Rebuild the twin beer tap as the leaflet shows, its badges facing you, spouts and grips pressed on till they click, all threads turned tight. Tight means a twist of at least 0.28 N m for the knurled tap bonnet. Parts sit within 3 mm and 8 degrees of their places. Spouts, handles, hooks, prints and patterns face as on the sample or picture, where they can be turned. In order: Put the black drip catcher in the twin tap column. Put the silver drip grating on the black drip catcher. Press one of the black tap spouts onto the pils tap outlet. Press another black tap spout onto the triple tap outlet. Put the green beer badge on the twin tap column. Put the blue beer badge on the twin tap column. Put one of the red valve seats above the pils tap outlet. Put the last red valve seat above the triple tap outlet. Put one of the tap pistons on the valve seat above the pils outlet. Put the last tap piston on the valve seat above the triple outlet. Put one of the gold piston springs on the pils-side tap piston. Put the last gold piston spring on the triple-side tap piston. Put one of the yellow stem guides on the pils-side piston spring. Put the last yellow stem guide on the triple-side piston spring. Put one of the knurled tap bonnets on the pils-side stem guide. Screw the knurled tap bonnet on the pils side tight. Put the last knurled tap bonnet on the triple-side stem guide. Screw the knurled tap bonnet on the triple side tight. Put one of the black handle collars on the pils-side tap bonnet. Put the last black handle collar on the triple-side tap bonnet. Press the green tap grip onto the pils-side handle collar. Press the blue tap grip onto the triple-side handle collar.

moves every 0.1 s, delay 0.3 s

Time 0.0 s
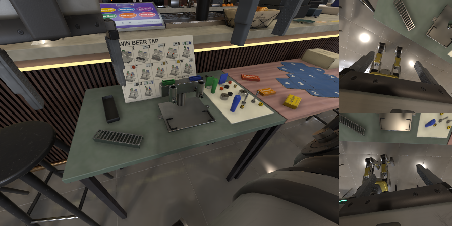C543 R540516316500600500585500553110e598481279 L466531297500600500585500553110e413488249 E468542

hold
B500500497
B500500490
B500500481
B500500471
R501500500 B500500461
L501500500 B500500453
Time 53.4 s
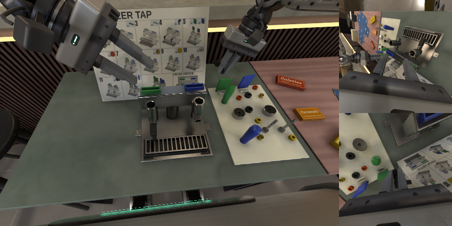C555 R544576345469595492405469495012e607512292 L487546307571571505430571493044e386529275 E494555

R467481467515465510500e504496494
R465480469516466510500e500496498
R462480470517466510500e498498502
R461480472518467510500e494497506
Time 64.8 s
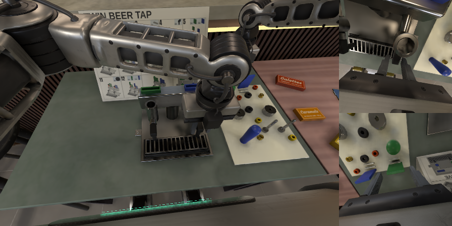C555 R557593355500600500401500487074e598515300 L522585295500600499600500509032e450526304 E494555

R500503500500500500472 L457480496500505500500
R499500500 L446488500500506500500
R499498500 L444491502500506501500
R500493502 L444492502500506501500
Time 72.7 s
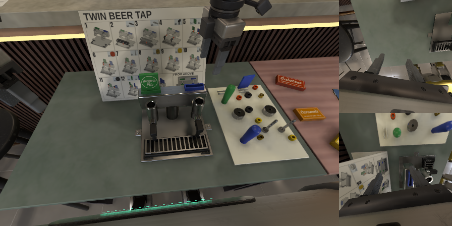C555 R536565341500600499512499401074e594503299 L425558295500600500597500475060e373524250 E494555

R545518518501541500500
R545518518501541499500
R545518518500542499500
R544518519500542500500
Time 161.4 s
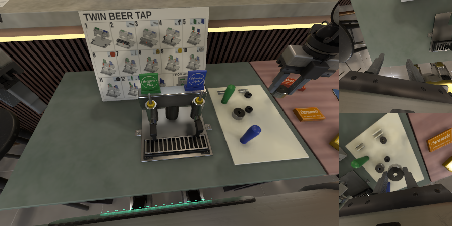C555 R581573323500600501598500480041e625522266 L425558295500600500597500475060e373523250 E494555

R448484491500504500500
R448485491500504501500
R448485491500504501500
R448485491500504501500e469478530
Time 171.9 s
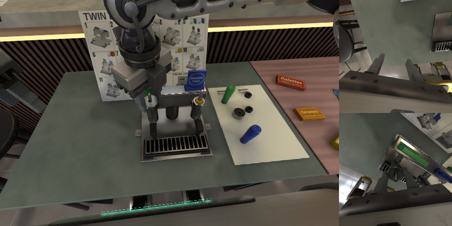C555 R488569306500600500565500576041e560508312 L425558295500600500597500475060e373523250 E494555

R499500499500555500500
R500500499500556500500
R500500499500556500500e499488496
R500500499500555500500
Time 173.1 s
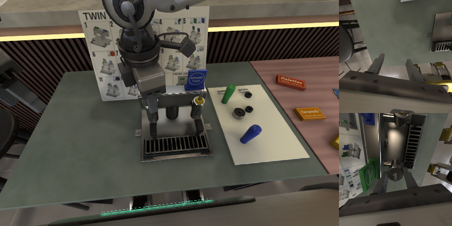C555 R488569306500600500521500402041e557494307 L425557295500600500597500475060e373523250 E494555

R500499499500555500500
R500499499500555500500
R500499499500555500500e492482487
R500499499500555500500
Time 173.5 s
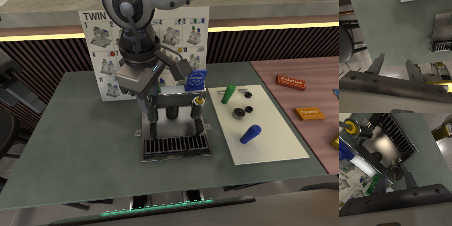C555 R488570306500600500443500418041e555488304 L425558295500600500597500475060e373523250 E494555

R500499498500555500500
R500499498500555500500
R500499498500555500500
R500499499500555500500
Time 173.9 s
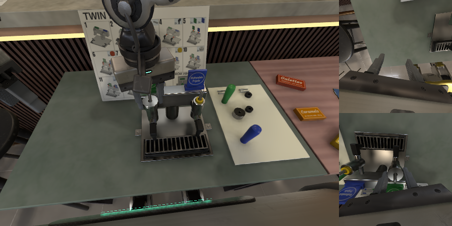C555 R488569306500600500401500484041e552481299 L425557295500600500597500475060e373523250 E494555

R500499499500555500500
R500499500500555500500
R500499500500554500500
R501499500500554500500
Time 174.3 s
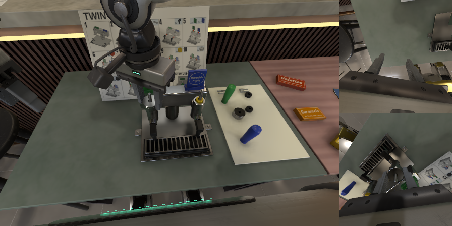C555 R488569306500600500420500560040e547474292 L425557295500600500597500475060e373523250 E494555

R501499499500551500500
R501499499500533499500
hold
R501499499500502500500
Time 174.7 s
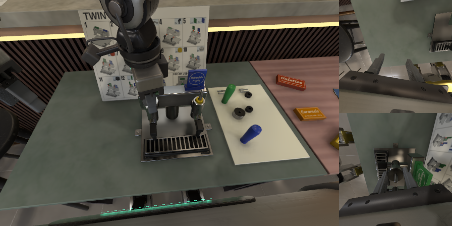C555 R488570306499600500487500599040e540469285 L425557295500600500597500475060e373523250 E494555

hold
hold
R501499499500499499511
hold
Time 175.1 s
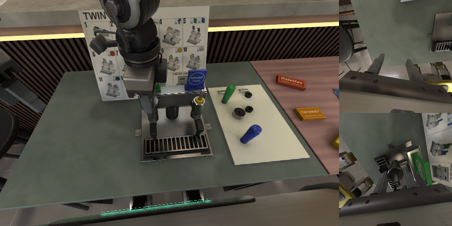C555 R488570306500600500508500600040e539469283 L425557295500600500597500475060e373523250 E494555

R500499499500499500500
R500499500
R500500500500496500500
R500500500500477500500
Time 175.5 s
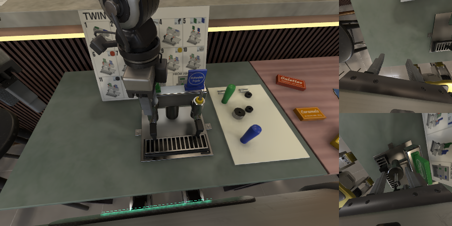C555 R488569306500600500507500600051e539468283 L425557296500600500597500475060e373523250 E494555

R500500500500456500500
R500500500500446500500
R500500500500444500500
R500500500500444500500
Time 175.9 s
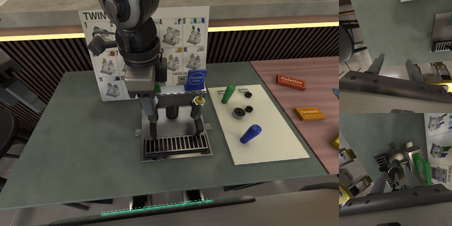C555 R488569306500600500485500599051e542470287 L425557296500600500597500475060e373523250 E494555

R500500501500444500500
R500500500500444500500
R500500500500445500500
R500500500500445500500e509514513
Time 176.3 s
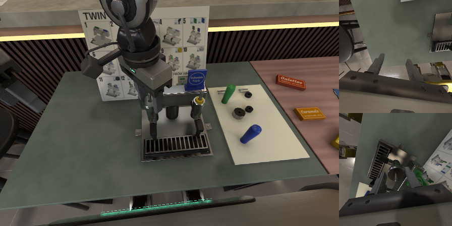C555 R488569306500600500417500556051e549477295 L425557295500600500597500475060e373523250 E494555

R500500500500444500500
R500501500500444500500
R501501500500444500500
R500500500500444500500
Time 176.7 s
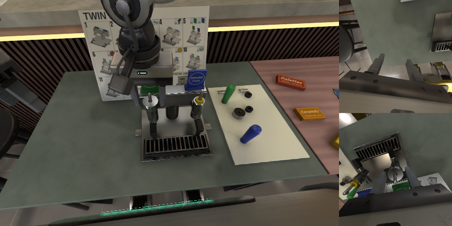C555 R488569306500600500402500478051e553483301 L425557296500600500597500475060e373523250 E494555

R500500500500444500500e505513508
R500500500500444500500
R500500499500444500500
R500500500500444500500
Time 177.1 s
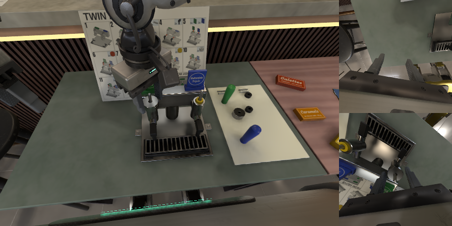C555 R488569306500600500450500413051e556491305 L425558295500600500597500475060e373523250 E494555

R500500500500444500500
R500500500500444500500e502510504
R500500500500444500500
R500500500500444500500
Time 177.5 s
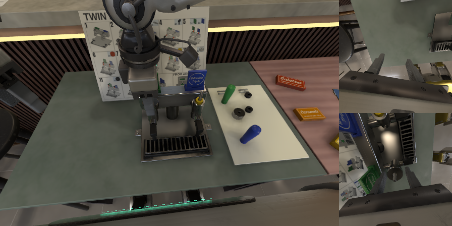C555 R488570306500600500530500405051e558497309 L425558295500600500597500475060e373523250 E494555

R500501500500445500500
R500500500500444500500
R500500500500444500500e501509503
R500500500500444500500
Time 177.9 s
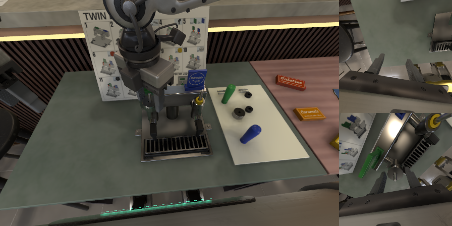C555 R488569306500600500590500457051e559502311 L425558295500600500597500475060e373523250 E494555

R500500500500444500500
R500500500500444500500
R500500500500448500500
R500500500500467499500e500503501
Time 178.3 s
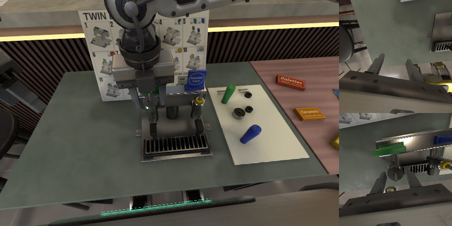C555 R488569306500600500593500537051e560506312 L425558296500600500597500475060e373523250 E494555

hold
R499500500500498500500
hold
R500500500500500500486
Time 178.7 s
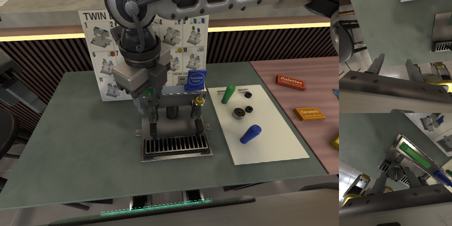C555 R488569306500600500556500583051e560509313 L425558295500600500597500475060e373523250 E494555

hold
hold
hold
R500500499500513500500
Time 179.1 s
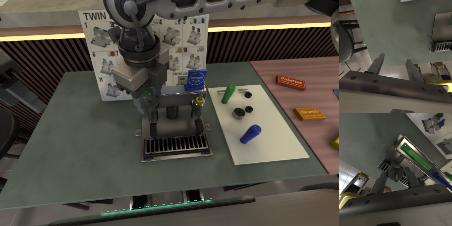C555 R488569306500600500556500583040e560509313 L425557295500600500597500475060e373523250 E494555

R500500499500535500496
R500500499500550500500e499490497
R500500499500556500500
R500500499500557500500
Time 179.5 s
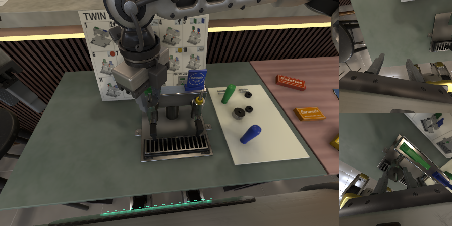C555 R488569306500600500567500575040e560508312 L425557295500600500597500475060e373523250 E494555

R500500499500557500500
R500500499500557500500e498487496
R500500499500557500500
R500500499500557500500
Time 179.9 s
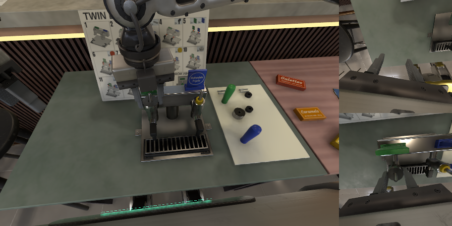C555 R488569306500600500600500503040e559504311 L425557295500600500597500475060e373523250 E494555

R500500499500557500500
R500500499500556500500e496486494
R500500499500556500500
R500500499500557500500
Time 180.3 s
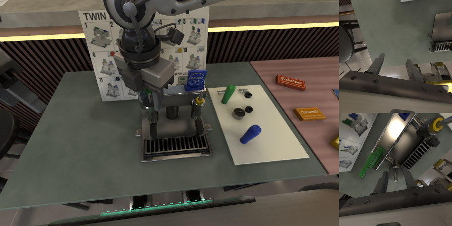C555 R488570306500600500569500428040e559499309 L425558295500600500597500475060e373523250 E494555

R500499499500557500500
R500499499500557500500e494483491
R500499499500557500500
R500499499500557500500
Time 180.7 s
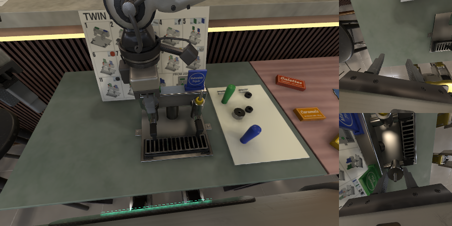C555 R488570306500600500493500400040e557493307 L425558295500600500597500475060e373523250 E494555

R500499499500556500500
R500499499500556500500
R500499499500557500500e490481486
R500499499500557500500
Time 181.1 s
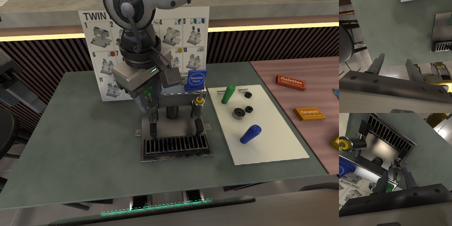C555 R488570306500600500422500438040e555486303 L425558295500600500597500475060e373523250 E494555

R500499499500557500500
R500499499500557500500
R500499499500557500500
R500499499500556500500
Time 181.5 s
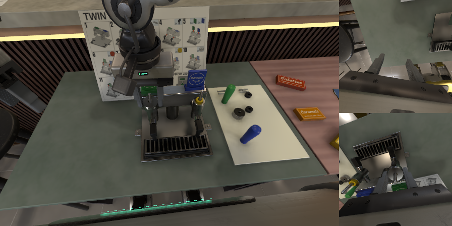C555 R488570306500600500401500516040e551479297 L425558295500600500597500475060e373523250 E494555

R500499499500556500500
R500499499500557500500
R500499499500557500500
R500498499500544500500
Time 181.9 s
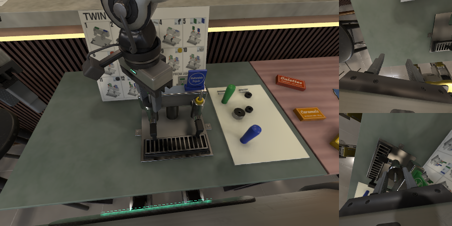C555 R488570306500600500445500584040e545473290 L425558295500600500597500475060e373523250 E494555

R500498499500522500500
hold
hold
R500498499500500500511
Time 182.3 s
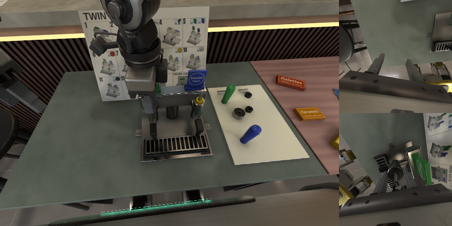C555 R488570306500600500512500599040e539469284 L425558295500600500597500475060e373523250 E494555

hold
hold
hold
R500500500500496500500
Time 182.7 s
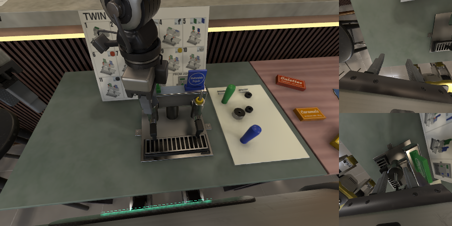C555 R488570306500600500514500599051e539468284 L425558295500600500597500475060e373523250 E494555

R500500500500477500500
R500501500500457500500
R500501500500447500500
R500500500500446499500
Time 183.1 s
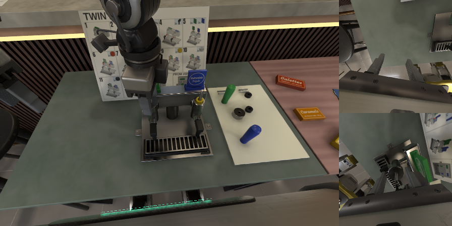C555 R488569306500600500508500600051e541469285 L425558295500600500597500475060e373523250 E494555

R500500500500446499500
R500500501500445500500
R500500500500445500500
R500500500500446500500
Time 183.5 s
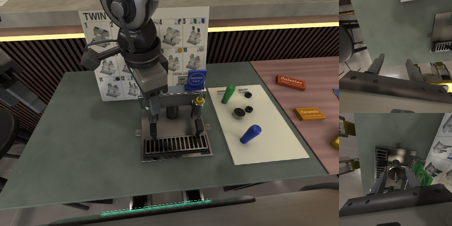C555 R488569306500600500437500578051e547475293 L425558295500600500597500475060e373523250 E494555

R500500500500446500500
R500500500500445500500
R500500500500445500500
R500500500500446500500e507514509
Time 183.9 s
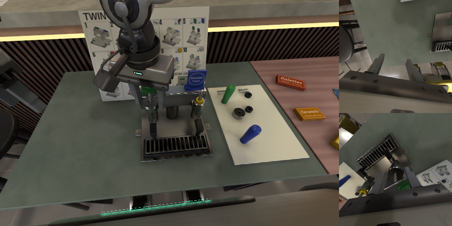C555 R488569306500600500400500509051e552482300 L425558295500600500597500475060e373523250 E494555

R500500500500446500500
R500500500500445500500
R500500500500445500500
R500501500500445500500e504513507
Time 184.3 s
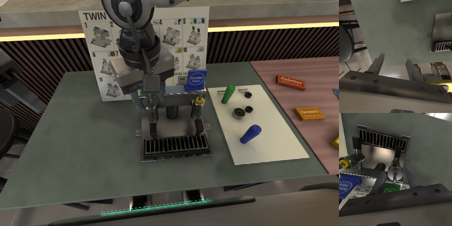C555 R488569306500600500425500434051e555488304 L425557295500600500597500475060e373523250 E494555

R500500500500445500500
R500500500500445500500
R500500500500445500500
R500500500500446499500e501511505
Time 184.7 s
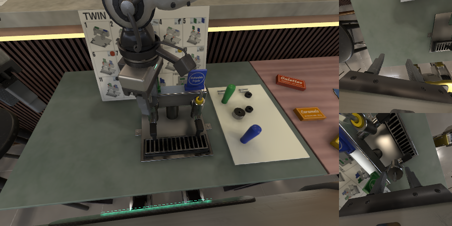C555 R488569306500600500496500400051e558494307 L425557295500600500597500475060e373523250 E494555

R500500500500446499500
R500500499500445500500
R500500500500445500500e502510504
R500500500500445500500
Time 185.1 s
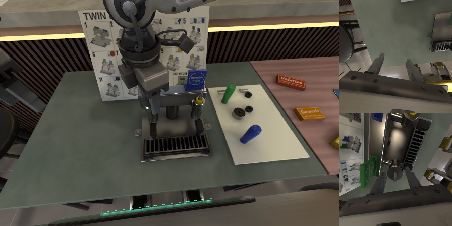C555 R488569306500600500569500427051e559500310 L425557296500600500597500475060e373523250 E494555

R500500500500445500500
R500501500500449500500
R500501500500468500500
R500500500500488500500
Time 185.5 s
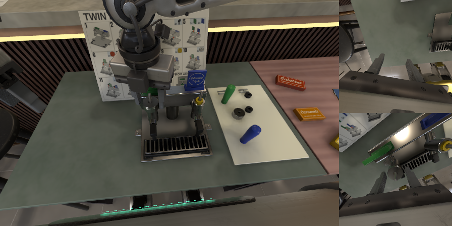C555 R488570306500600500600500499051e560505312 L425558296500600500597500475060e373523250 E494555

hold
hold
R500500500500500499486
hold
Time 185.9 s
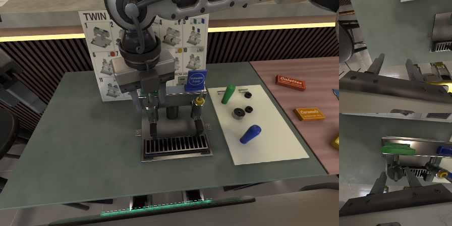C555 R488570306500600500593500538051e560507312 L425558295500600500597500475060e373523250 E494555

hold
hold
R499500500500504500500
R499500500500523500496e500493498
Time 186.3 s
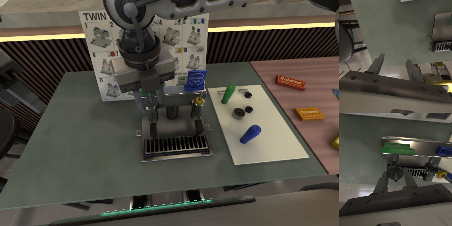C555 R488570306500600500593499538040e560507312 L425558295500600500597500475060e373523250 E494555

R499500500500543501500
R499500500500553501500
R500500500500556500500e499488496
R500500500500557500500
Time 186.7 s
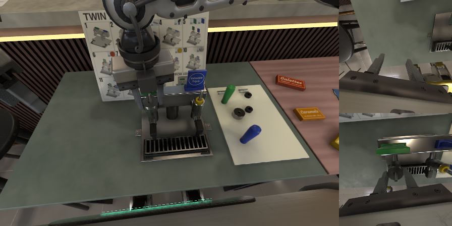C555 R488570306500600500600500508040e559505312 L425558295500600500597500475060e373523250 E494555

R500500500500557500500
R500500500500557500500
R500500500500557500500e497486494
R500499499500556500500
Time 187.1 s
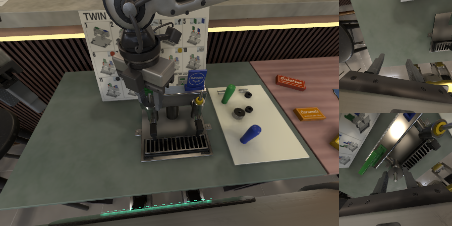C555 R488570306500600500575500434042e559500310 L425558295500600500597500475060e373523250 E494555

R501499500500557500500
R501500499500557500500
R500500499500556500500e495484492
R500500499500556500500
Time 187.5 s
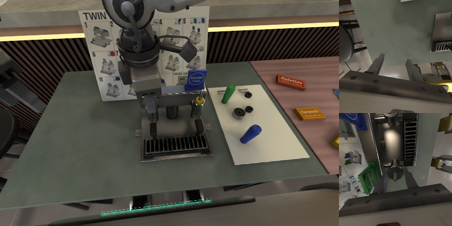C555 R488569306500600500503500400041e558495308 L425557295500600500597500475060e373523250 E494555

R500500499500556500500
R500500499500556500500
R499499499500556500500
R500499499500556500500e491482487
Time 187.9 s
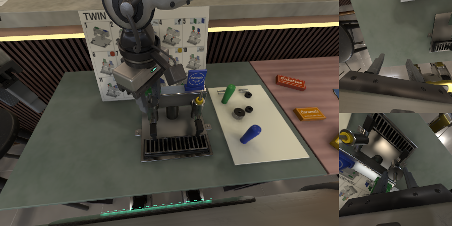C555 R488570306500600500430500428042e556489304 L425557296500600500597500475060e373523250 E494555

R499499499500556500500
R500499500500556500500
R500499500500556500500
R500500500500557500500
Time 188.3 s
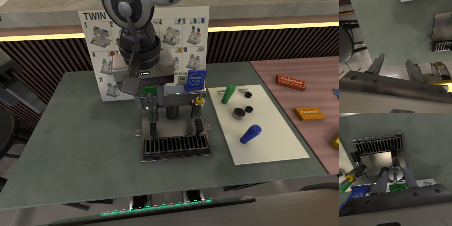C555 R488569306500600500400500501041e552482299 L425557295500600500597500475060e373523250 E494555

R500500500500553500500
R500500500500534500500
R501500500500514500500
R501500500500503500500
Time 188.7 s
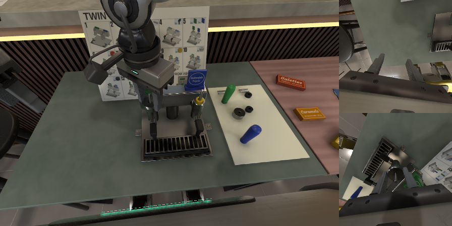C555 R488569306500600500430500572042e548475294 L425557295500600500597500475060e373523250 E494555

hold
R501500500500502499500
R501500500500517499500
R501500500500530500500
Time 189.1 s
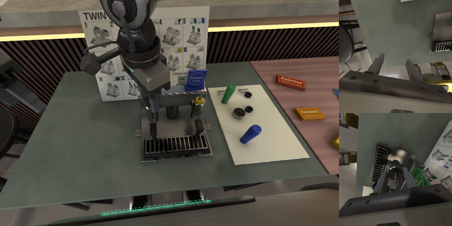C555 R488569306500600500440500580041e547474293 L425557295500600500597500475060e373523250 E494555

R500500499500524500500
hold
hold
hold
